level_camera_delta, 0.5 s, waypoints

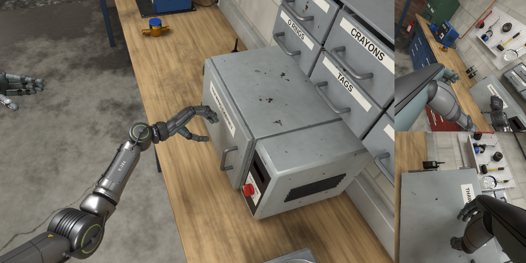R 64 797 648, 87 48 -6, 33 -49 81, 52, tips 18 22 148, 25 90 150, 5 95 151, -15 89 145, -33 92 130. L -521 664 670, 95 24 -20, -17 -13 -98, 114, tips 18 13 147, 25 -124 148, 5 -124 149, -15 -125 145, -33 -123 122. Camera 1867, 3 78 62, 100 -3 0

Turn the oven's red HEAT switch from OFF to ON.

R487558403434479486496t500501500i500499499m500494498r500500500l500500500 L499500500500500500500
